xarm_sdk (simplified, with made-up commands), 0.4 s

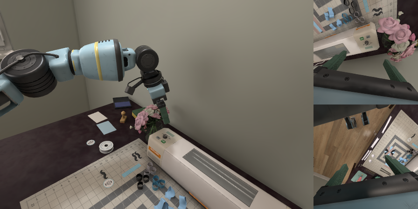R 360 61 1188, 0 0 -100, 0 100 0, 110. L 613 633 1002, 32 7 -94, -23 97 0, 110. Camera 586 92 1333, 1 87 -49, 100 3 6
right.set_servo_cartesian([360.3, 60.5, 1187.7, 180.0, 0.0, -180.0])
right.set_gripper_position(850)
left.set_servo_cartesian([613.0, 632.7, 1002.4, -179.8, 19.2, -166.5])
left.set_gripper_position(847)

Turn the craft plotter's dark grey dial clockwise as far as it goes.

finish()
